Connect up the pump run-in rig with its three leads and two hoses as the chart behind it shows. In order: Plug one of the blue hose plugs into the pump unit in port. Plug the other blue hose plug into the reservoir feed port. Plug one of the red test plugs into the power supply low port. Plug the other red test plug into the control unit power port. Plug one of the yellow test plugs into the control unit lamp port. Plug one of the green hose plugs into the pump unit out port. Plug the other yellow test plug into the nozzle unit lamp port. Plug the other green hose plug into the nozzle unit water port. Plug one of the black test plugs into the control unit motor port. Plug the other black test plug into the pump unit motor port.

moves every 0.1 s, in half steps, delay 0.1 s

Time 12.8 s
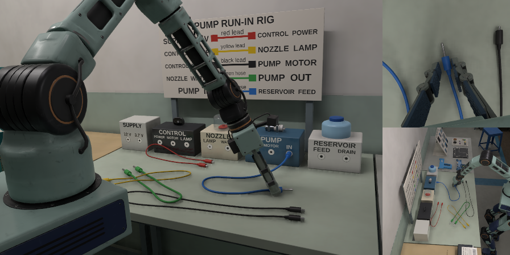C514 R549599466543590498494500400019e471466446

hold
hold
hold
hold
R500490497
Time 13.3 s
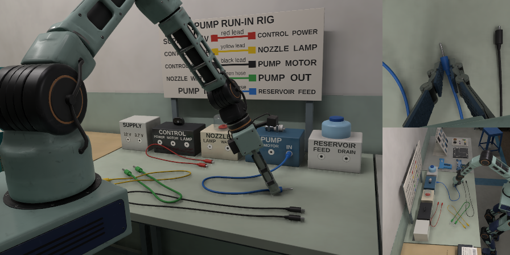C514 R549599466542590498494500400015e471466446

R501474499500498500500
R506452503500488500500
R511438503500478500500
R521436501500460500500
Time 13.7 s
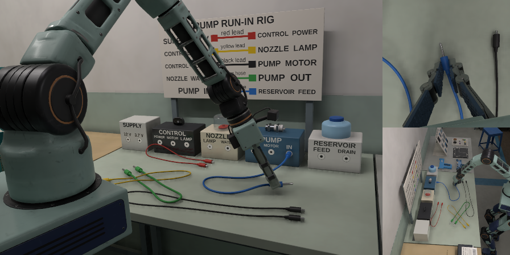C514 R550593466543590499498500400015e471462442

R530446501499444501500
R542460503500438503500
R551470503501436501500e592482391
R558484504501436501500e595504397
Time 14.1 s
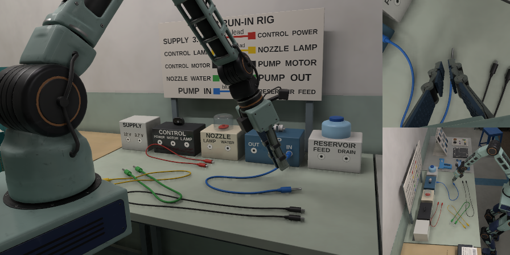C514 R556581466540591514534499406007e481452424

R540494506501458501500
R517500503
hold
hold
